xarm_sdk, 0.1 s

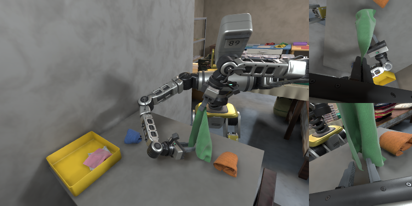R 374 -182 64, -55 76 -34, 81 59 0, 28. L 354 -136 287, -9 -37 -93, 97 -23 0, 2. Base. Camera 982 -187 637, -86 -23 -45, -22 97 -8
right.set_servo_cartesian([373.8, -181.6, 63.7, 179.9, -70.0, 126.3])
right.set_gripper_position(218)
left.set_servo_cartesian([353.8, -136.4, 287.1, -179.8, 22.3, 76.6])
left.set_gripper_position(14)
base.move(0.0, 0.0, 0.0)

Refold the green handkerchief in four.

right.set_gripper_position(187)
left.set_servo_cartesian([353.8, -136.4, 287.2, -179.8, 22.3, 76.6])
left.set_gripper_position(30)
